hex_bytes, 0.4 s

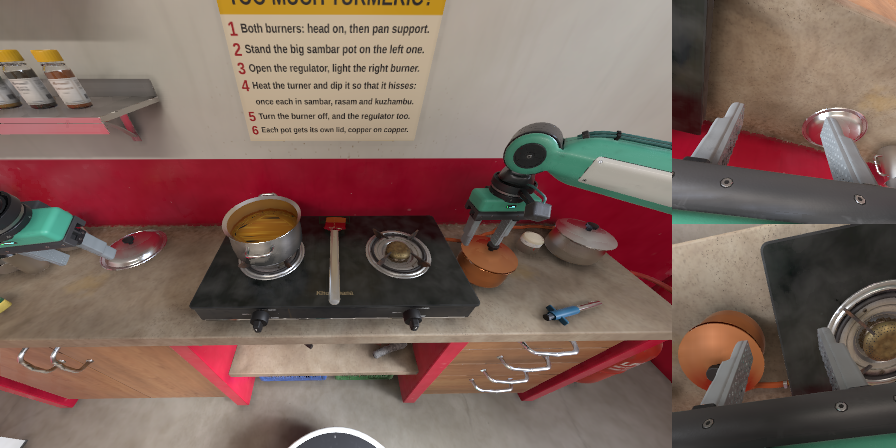R 330 353 366, 0 100 -1, -100 0 -1, 58. L -469 315 281, -6 94 35, -98 0 -18, 68. Base. Head -1 40. Camera 1367, 0 65 76, 100 0 0

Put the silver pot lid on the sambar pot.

8048047FD8008008007808048057FF80080080060A87B9E47DF800800
